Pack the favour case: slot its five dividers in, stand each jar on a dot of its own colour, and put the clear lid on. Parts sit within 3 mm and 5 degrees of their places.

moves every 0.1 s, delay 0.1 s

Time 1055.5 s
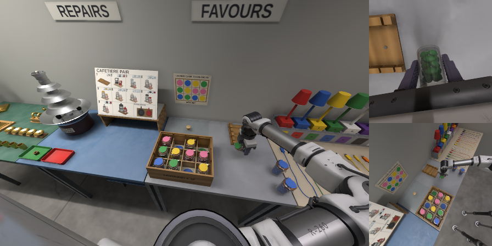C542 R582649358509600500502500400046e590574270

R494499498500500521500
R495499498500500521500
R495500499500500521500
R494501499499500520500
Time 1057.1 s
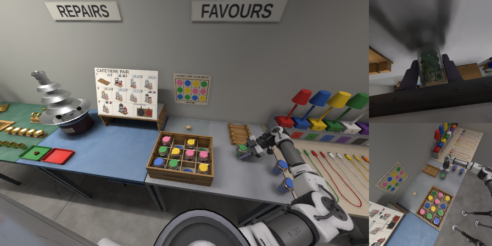C542 R576658357433574499502500400046e587601273

hold
R500500500
R500502500
R500503500
R500503500
R500500500
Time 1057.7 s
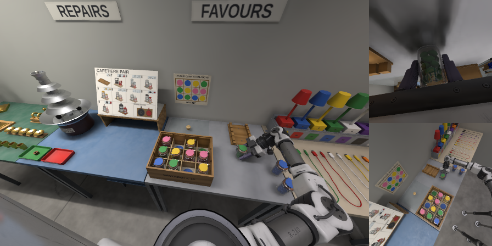C542 R576659357433574499502500400046e587601273

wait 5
R500500500500500500524
hold
hold
hold
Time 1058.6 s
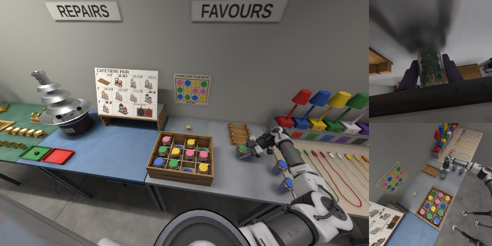C542 R576659357433574499502500400062e587601273

hold
hold
R501499500
R507492500
R514483501
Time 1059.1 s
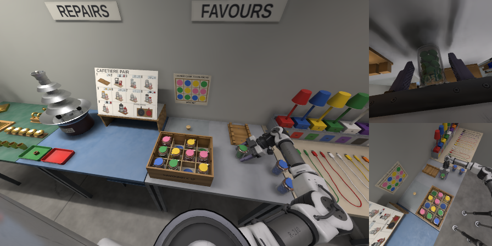C542 R577658357433574499502500400070e587600273

R518472501500500497500
R518466500500500494500
R512461500499502489500
R505462500497504485500
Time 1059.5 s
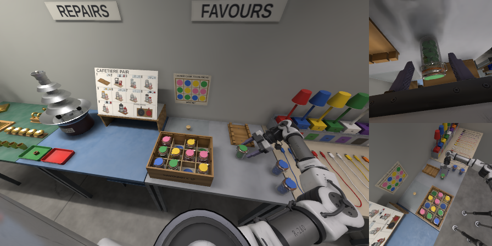C542 R584645357439579499501499400070e589591273

R499471500495507484500
R498483499494511486497
R497492500494513488500
R497494500494514488500
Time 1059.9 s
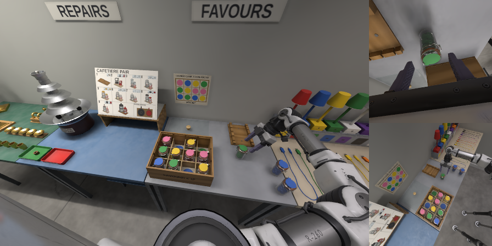C542 R583637357456590499487493401070e591580269

R496496500494515488500
R496497500494516489500
R496498500495516489500
R497499500496516489500
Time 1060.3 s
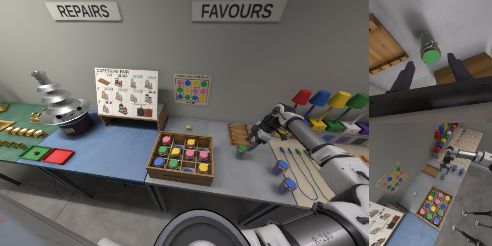C542 R582635357471596500465489407067e591573267

R496499500497516490500
R496499500497516490497
R496500500497516490500
R496500500498516490500
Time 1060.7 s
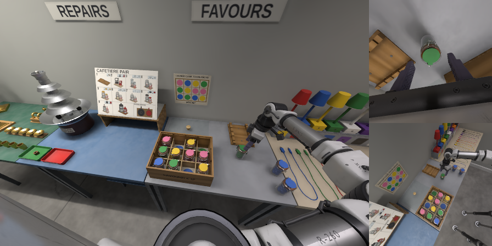C542 R580635357485599500444492418067e590566267

R497500500499515491500
R497500500499513492500
R497501500499510494500
R498500500500507496500
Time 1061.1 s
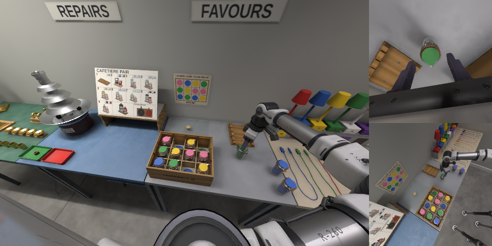C542 R579635357497600500429498430064e589561268

R499500500500505497500
R500500500500503498500
R500500500500502499500
R500500500
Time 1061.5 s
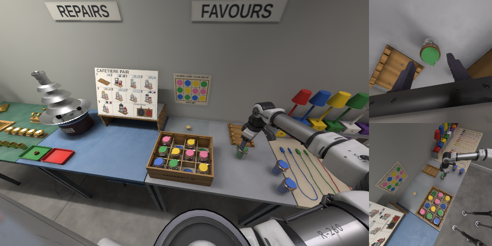C542 R579636357500600500425500434064e589560268

hold
hold
R500507500
R501515500499501500500
R501522500
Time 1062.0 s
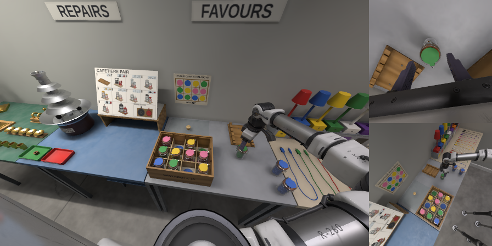C542 R579638357500600500425500434064e589561269

R501523501
R500521500e502514502
R500516500
R500510500
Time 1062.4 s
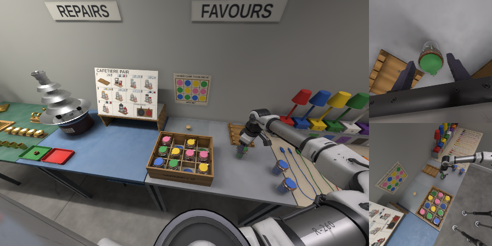C542 R579646357500600499424499435064e590566270

R500503500
hold
R500499500500500500475
R500500500
hold
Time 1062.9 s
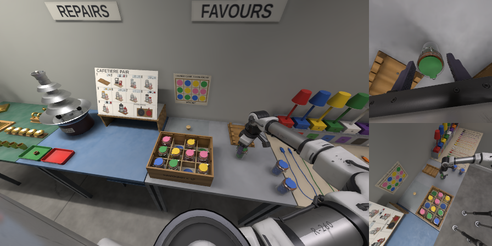C542 R579647357500600500424500435064e590567270

hold
hold
hold
hold
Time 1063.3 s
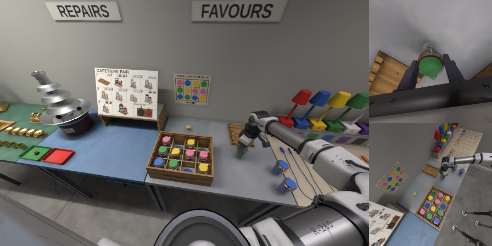C542 R579647357500600500424500435049e590567270

hold
R500490500
R500479500
R500465500
R499457500
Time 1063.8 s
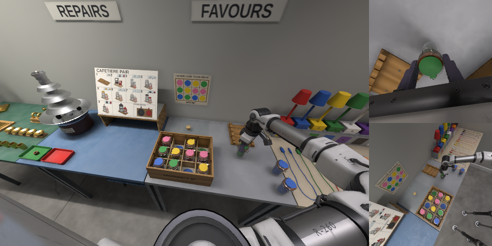C542 R579640357500600500424500435049e589563269

R498449501500497500500
R494448501500494500500
R488456501500489500500
R482468501500484500500
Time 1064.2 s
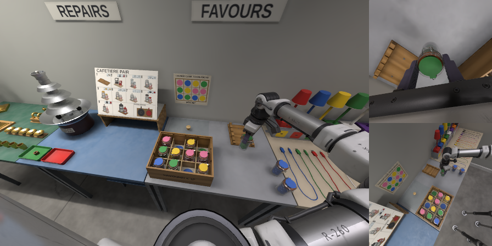C542 R577620358500600500430500429049e587553268

R479481502500481500500
R479488502500480500500
R478494503500481500500
R479496502500481500500
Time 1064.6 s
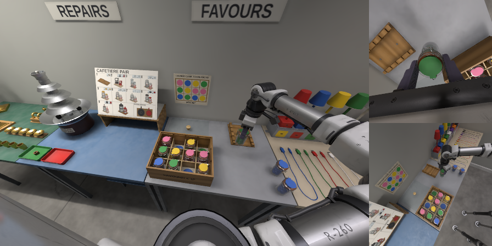C542 R568615358500600500451500413049e586551269

R479499502500481500500
R479499502500481500500e500506507
R478500503500481500500
R479500502500481500500
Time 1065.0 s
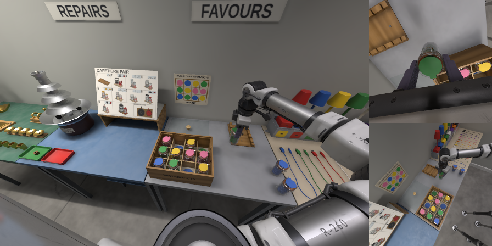C542 R560614359500600500476500403049e586552272

R479500502500481500500
R479500502500480500500
R479500503500480500500
R479500502500481500500
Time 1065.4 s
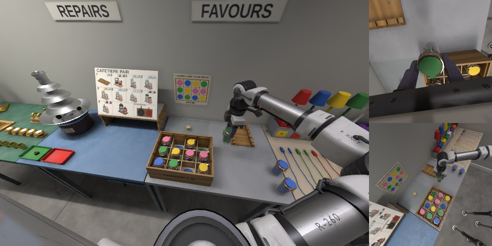C542 R551614360500600500503500400049e585553275

R478500502500481500500
R479500502500481500500
R479500503500481500500
R479500502500481500500
